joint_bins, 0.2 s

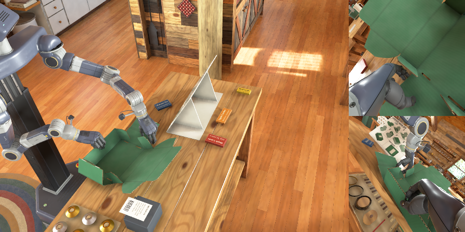R joints 18 -2 -42 114 1 -59 -3, 446 -20 56, 26 13 -96, 86 42 30, 0, tips 22 42 124, 21 56 125, 4 49 120, -10 40 66, -22 39 59. L joints 23 62 -68 58 52 -68 6, 621 135 25, -22 9 -97, -90 38 24, 54, tips 15 -13 124, 24 -82 125, 6 -82 125, -10 -40 66, -22 -39 60. Torso joints 564. Base. Camera 1314 -792 1169, -36 66 -66, 91 41 -9

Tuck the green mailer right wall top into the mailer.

128 128 128 128 128 128 128 0 128 128 128 128 128 128 128 128 128 128 128 128 128 128 128 140 122 126 144 120 124 139 143 128 128 128 128 128 128 128 128 128 128 128 128 128 128 128 128 128 128 128
